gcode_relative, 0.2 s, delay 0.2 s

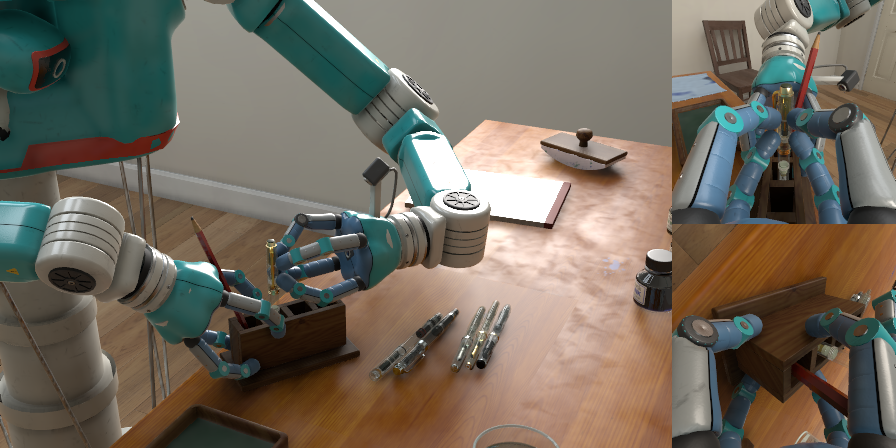R 397 233 40, -14 72 -68, 61 60 52, 48, tips 0 -30 123, 30 0 122, 0 31 123, -31 0 123. L 389 269 111, 19 -98 4, -69 -10 71, 12, tips 0 12 120, 12 0 121, 0 -13 121, -15 0 122. Camera 1190 103 555, -87 24 -44, 28 96 -2

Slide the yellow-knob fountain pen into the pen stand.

T1 G91 G1 X0.0 Y0.0 Z0.0 A0.0 B0.0 C0.0 S33.2
T2 G91 G1 X0.0 Y0.0 Z0.0 A0.0 B0.0 C0.0 S29.4
T2 M100 (thumb) 0.0 2.2 1.0
T2 M100 (index) 2.9 0.0 1.3
T2 M100 (middle) 0.0 -3.1 1.0
T2 M100 (ring) -3.1 0.0 1.0
